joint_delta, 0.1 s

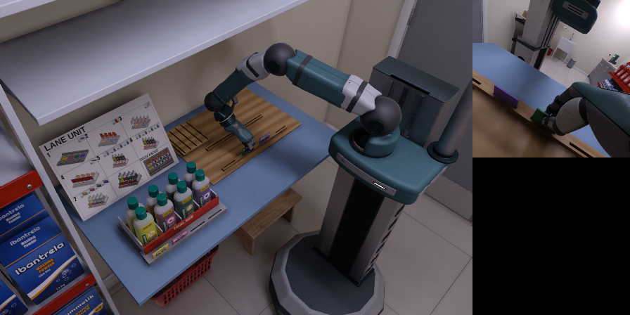R joints 72 69 73 78 -158, 169 -430 911, -25 3 -97, 0 100 3, 0, tips 16 41 123, 21 53 125, 5 53 125. Torso joints 796. Base. Camera 969 353 2022, -47 -50 -72, -73 68 1

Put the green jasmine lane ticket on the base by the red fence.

R500466524510500500t506538476i499474485m500485492 B500500500
